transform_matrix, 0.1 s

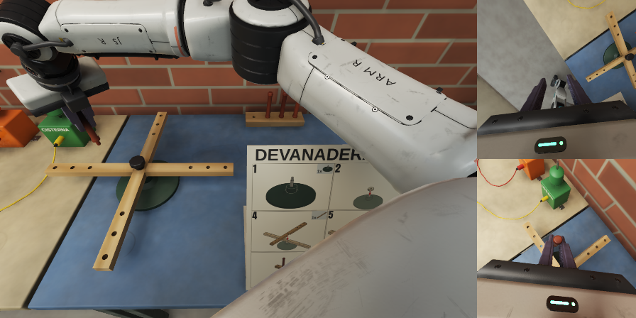R 662 62 186, 48 14 -87, 27 -96 0, 13. L 380 330 345, 0 0 -100, 53 -85 0, 54. Base. Head -31 48. Camera 137 -41 502, 57 -34 -74, -52 -86 0
right matrix: 0.835 0.271 0.478 0.662 0.234 -0.962 0.138 0.062 0.498 -0.003 -0.867 0.186; gripper: 0.013
left matrix: 0.846 0.533 0.003 0.380 0.533 -0.846 0.000 0.330 0.003 0.002 -1.000 0.345; gripper: 0.054
base: 0.000 0.000 0.000
head: -0.542 0.839

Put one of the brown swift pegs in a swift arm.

right matrix: 0.781 0.426 0.456 0.662 0.370 -0.905 0.212 0.114 0.502 0.003 -0.865 0.187; gripper: 0.000
left matrix: 0.846 0.533 0.003 0.380 0.533 -0.846 -0.001 0.330 0.002 0.003 -1.000 0.345
